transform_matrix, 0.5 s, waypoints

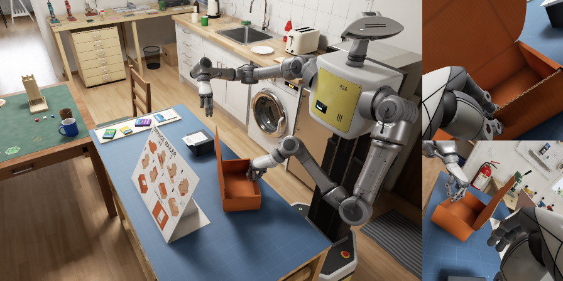R 497 -416 224, 8 19 -98, 39 90 21, 58, tips 12 13 134, 26 88 136, 7 88 135, -11 43 71. L 463 -35 65, 13 -6 -99, -93 35 -15, 0, tips 17 -43 134, 25 -55 136, 7 -56 135, -11 -46 60. Base. Camera 1076 748 992, -37 -72 -59, -89 46 -1
right matrix: -0.919 0.387 0.082 0.497 0.395 0.899 0.190 -0.416 0.000 0.207 -0.978 0.224; gripper: 0.058; thumb: 0.012 0.013 0.134; index: 0.026 0.088 0.136; middle: 0.007 0.088 0.135; ring: -0.011 0.043 0.071
left matrix: -0.352 -0.927 0.133 0.463 -0.936 0.346 -0.061 -0.035 0.011 -0.146 -0.989 0.065; gripper: 0.000; thumb: 0.017 -0.043 0.134; index: 0.025 -0.055 0.136; middle: 0.007 -0.056 0.135; ring: -0.011 -0.046 0.060
base: 0.000 0.000 0.000

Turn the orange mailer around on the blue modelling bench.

right matrix: -0.919 0.386 0.083 0.497 0.395 0.899 0.190 -0.416 -0.001 0.208 -0.978 0.224; gripper: 0.059; thumb: 0.013 0.013 0.134; index: 0.025 0.087 0.136
left matrix: -0.018 -0.989 0.145 0.458 -1.000 0.018 0.002 -0.065 -0.004 -0.145 -0.989 0.064; gripper: 0.001; thumb: 0.022 -0.081 0.112; index: 0.020 -0.034 0.126; middle: 0.005 -0.038 0.124
